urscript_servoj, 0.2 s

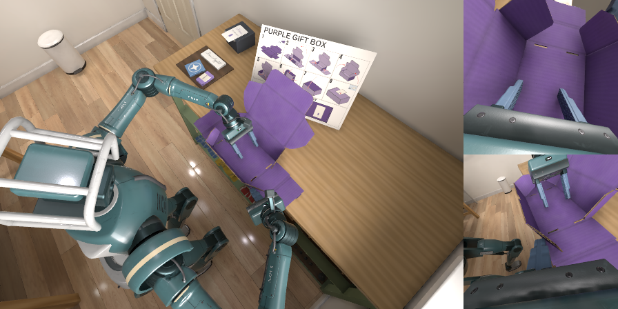R joints 53 83 -54 120 -50 53 -57, 391 -205 892, 18 82 -55, 98 -21 -1, 0. L joints 101 21 -105 85 -57 50 -39, 499 -47 858, -1 -58 -81, -100 1 0, 70. Torso joints 249. Base. Camera 239 -406 1698, 21 41 -89, 77 -63 -11
servoj([0.9224, 1.4427, -0.9419, 2.0955, -0.8656, 0.9196, -0.9915]) # right
rq_move(255) # right
servoj([1.7602, 0.3719, -1.8337, 1.4794, -0.9934, 0.8788, -0.6852]) # left
rq_move(92) # left
set_torso([0.249])
set_base([0.000, 0.000, 0.0000])

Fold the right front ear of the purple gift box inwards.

servoj([0.9688, 1.2447, -0.9329, 1.9359, -0.8649, 1.0578, -1.0464]) # right
servoj([1.7502, 0.3640, -1.8469, 1.4781, -1.0074, 0.8671, -0.6844]) # left
set_base([0.000, 0.000, 0.0002])
